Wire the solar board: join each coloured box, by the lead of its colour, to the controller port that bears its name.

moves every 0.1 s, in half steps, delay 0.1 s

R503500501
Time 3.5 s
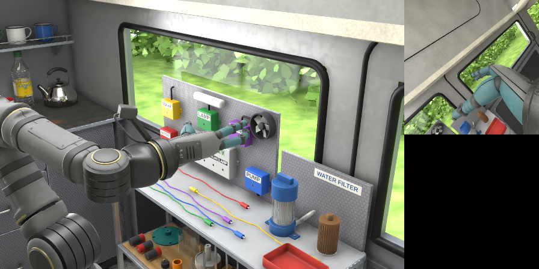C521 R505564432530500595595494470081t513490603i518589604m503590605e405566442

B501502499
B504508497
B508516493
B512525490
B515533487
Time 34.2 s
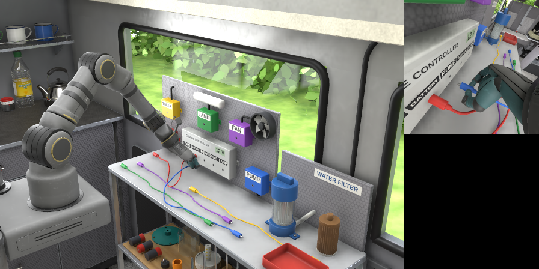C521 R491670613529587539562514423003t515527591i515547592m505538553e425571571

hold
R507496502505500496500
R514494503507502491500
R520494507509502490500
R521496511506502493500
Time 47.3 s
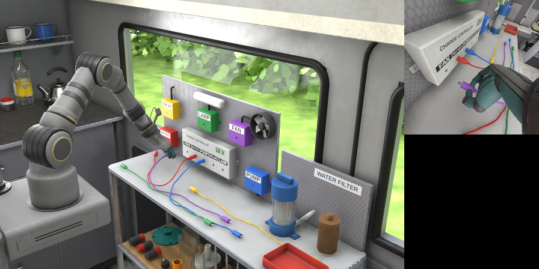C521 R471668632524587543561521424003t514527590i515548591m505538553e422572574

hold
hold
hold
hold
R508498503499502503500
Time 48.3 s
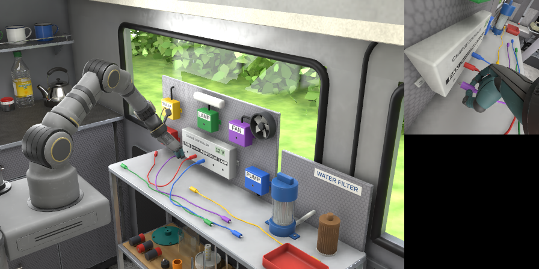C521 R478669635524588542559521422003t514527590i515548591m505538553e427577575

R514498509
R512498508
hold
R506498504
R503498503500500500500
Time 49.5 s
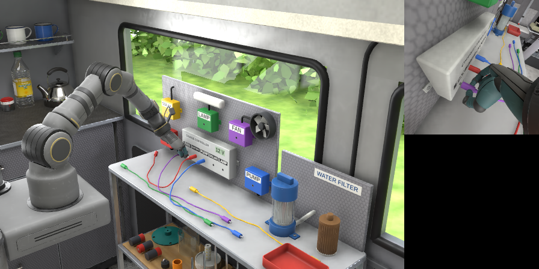C521 R481669637524588541559521422002t514528590i515548591m505538553e428580576

R514498514
R515498516
R514496514
R517496515
Rt505522485i506477482
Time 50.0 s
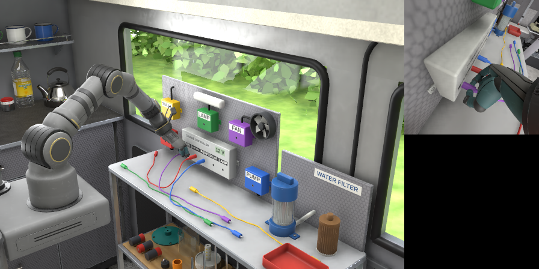C521 R482669638524588541559521422002t513529590i515548592m505538553e429582577

hold
hold
hold
R507498506
R501498502
R495498498
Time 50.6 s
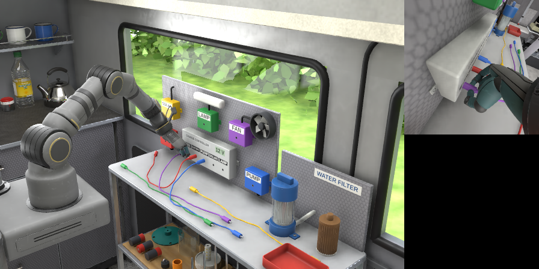C521 R482669638524588541558521422001t512529589i515549592m505538553e429582577

R492498495
hold
hold
hold
hold
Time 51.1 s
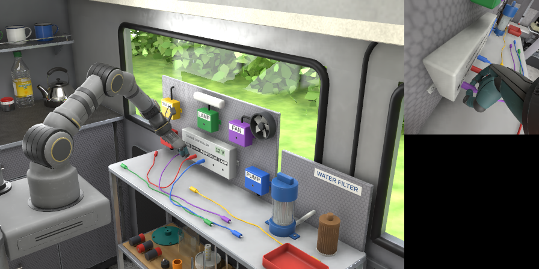C521 R482669638524588542559521422002t514529590i515548592m505538553e429580577

R499498498
hold
hold
R499498498
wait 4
Rt502517490i504483489
Rt500505498i501494498
Rt500499500i500501500
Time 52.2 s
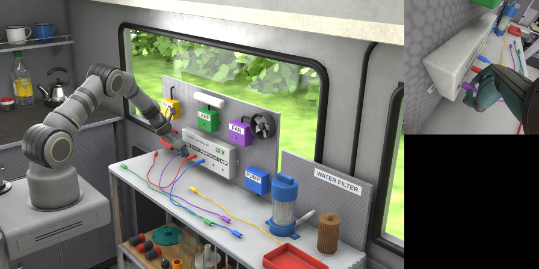C521 R481669638524588542559521422002t514529590i515548592m505538553e429580577

Rt500499500
Rt500498499i500501499
Rt500498499i500501499
R502500499t500494500i499506499m500500502
Rt500493501i499509499m500500505
Rt500497501i499507500m500498506
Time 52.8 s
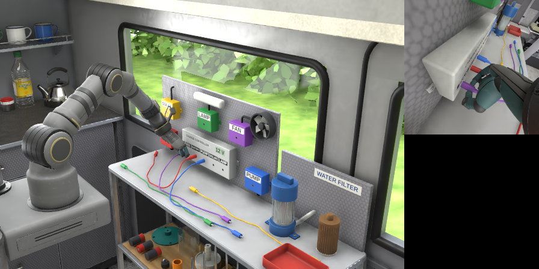C521 R481669638524588542559521422008t514524590i515552592m505538553e428580577

Ri500502500m500499506
Rm500500505
hold
R501496497
R496484495
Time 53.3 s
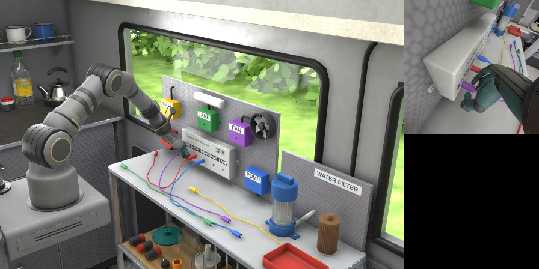C521 R481669638524588541559521422013t514521591i514557591m505537561e428581577

R488470492500496500500
R481456490500484496500
R474452493500466489500
R457468506501448485500
R437492524499434481500
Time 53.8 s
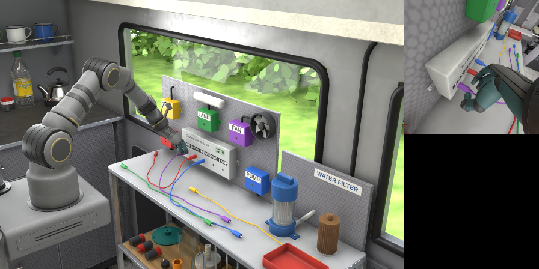C521 R479663637523587544565519427013t514521591i514558592m505537562e426574573

R413520553500426478500
R398540574500426478500
R398550580501432480500
R412550572500440483500
R434542558501452487500
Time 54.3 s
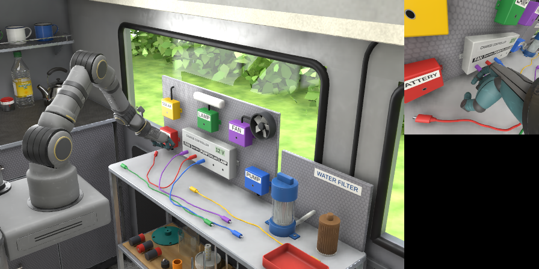C521 R461667648511585552595507468013t514521591i514558592m505537562e417571575

R455532543501464491500
R475518525
hold
hold
hold
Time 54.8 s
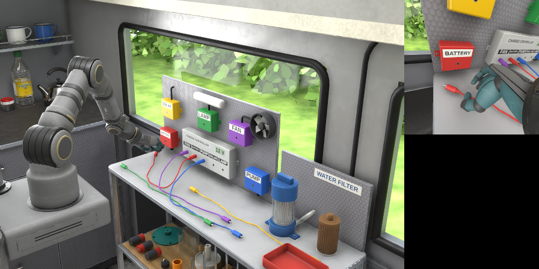C521 R451673656504584554600500492013t514521591i514558592m505537562e414576580

R502500499
hold
R503500501
R504506511499498498500
R507514525
R508522538501496497500
R508526544502496499500
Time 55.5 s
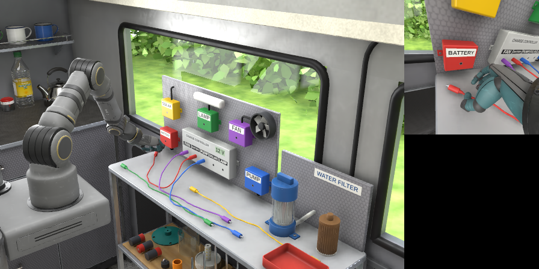C521 R451675659504584554600500493013t514521591i514558592m505537562e414578581

R508530538502496499500
R507534529
R505532518500498500500
R503526507
R501516502
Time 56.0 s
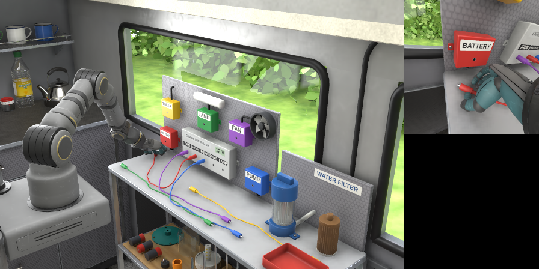C521 R452681666503584554600499495013t514521591i514558592m505537562e416586586

hold
hold
hold
hold
Rt501503500i500497500
Rt501505500i501495500
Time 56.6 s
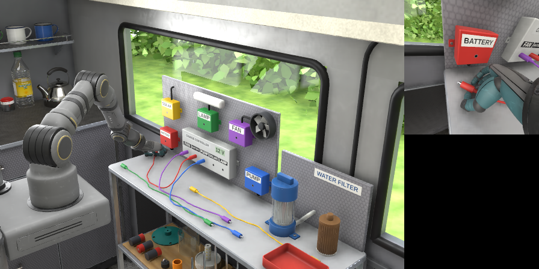C521 R452683666503584554600499495013t514521591i514558592m505537562e416588587

hold
Ri500495500
Ri500495500
Rt500501500i500495500
Rt500498500i500499500
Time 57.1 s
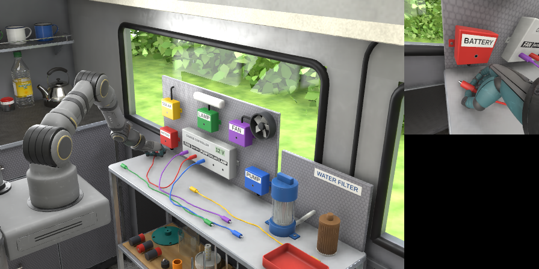C521 R452683666503584554600499495005t515526591i515551592m505537562e416588587

Rt500504497i501495497m500500499
Rt501511494i502490493m500500497
Rt502514493i503487492
Ri502489493m500500497
Rt502514494i503487494m500500497
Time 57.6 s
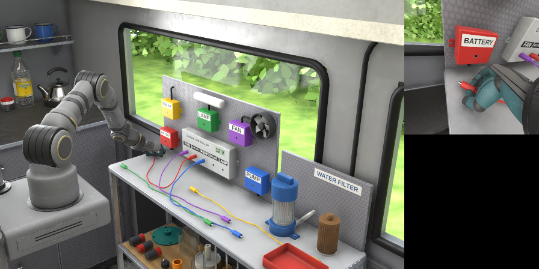C521 R452683666503584554600499495003t515527589i515548590m506537559e416588587

Ri502487493
Rm500500497
R501494497t502514493
R498480494
R496464489501504502500m500500498
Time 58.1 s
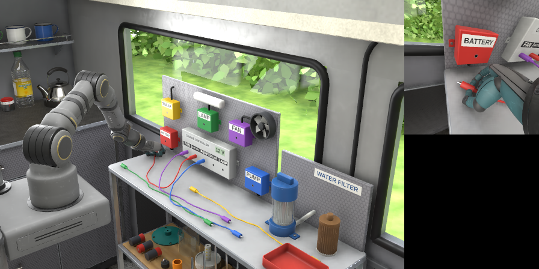C521 R452683666503584554600499495002t515528590i516548591m506537555e416588587

R496454484501518508500
R498454484502536516500
R501460485503554525500
R501468485503566531500
R501474487504572533500
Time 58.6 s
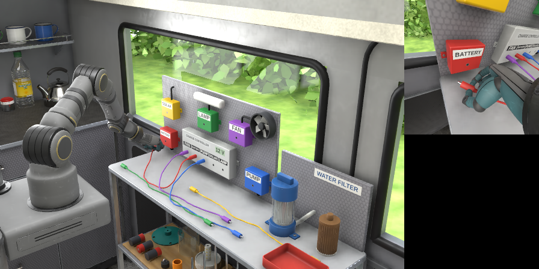C521 R452675664506584555597507478002t515528590i516548591m506537553e416583584

R502480489507572534500
R501484491509566529500
R502488493509558524500
R502490495507546519500
R503494497506534515500
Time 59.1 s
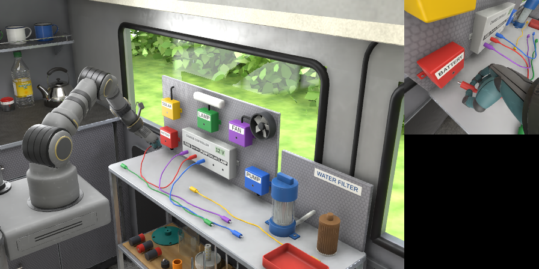C521 R452670662515583554572528436002t515528590i516548591m506537553e419586584

R503496497
R501498497501508504500
hold
hold
R507500502500502500500
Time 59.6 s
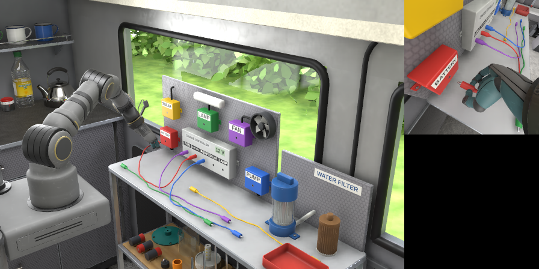C521 R452670661518583553559534427002t515528590i516548591m506537553e420588585

R515500505500504500500
R521500509
R522500513500504500500
R520500514
R518498512
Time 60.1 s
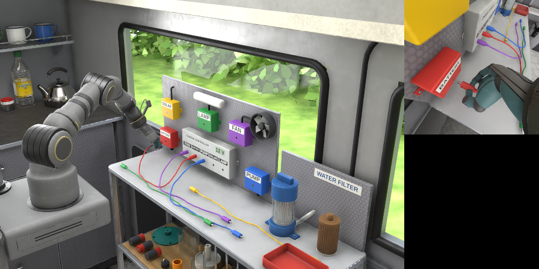C521 R455670663519583553558534426002t515528590i516548591m506537553e421591586

R514498509
R514496508
hold
hold
hold
